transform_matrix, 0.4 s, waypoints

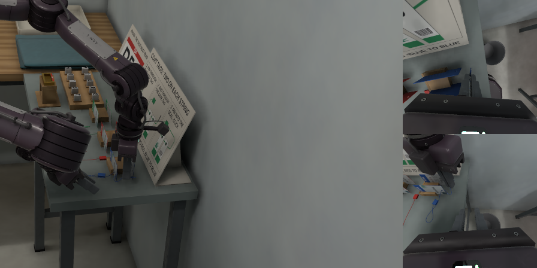R 458 -40 66, 70 10 -71, 15 -99 0, 22. L 566 38 40, 1 0 -100, -28 -96 0, 3. Base. Camera 195 -1424 1050, 31 81 -50, 95 -29 12
right matrix: 0.697 0.147 0.701 0.458 0.105 -0.989 0.103 -0.040 0.709 0.002 -0.705 0.066; gripper: 0.022
left matrix: 0.959 -0.285 0.007 0.566 -0.285 -0.959 0.000 0.038 0.007 -0.002 -1.000 0.040; gripper: 0.003
base: 0.000 0.000 0.000

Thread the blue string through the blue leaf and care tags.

right matrix: 0.697 0.147 0.701 0.458 0.106 -0.989 0.102 -0.040 0.709 0.003 -0.705 0.066
left matrix: 0.986 -0.167 0.008 0.558 -0.167 -0.986 -0.007 0.060 0.009 0.006 -1.000 0.040; gripper: 0.005
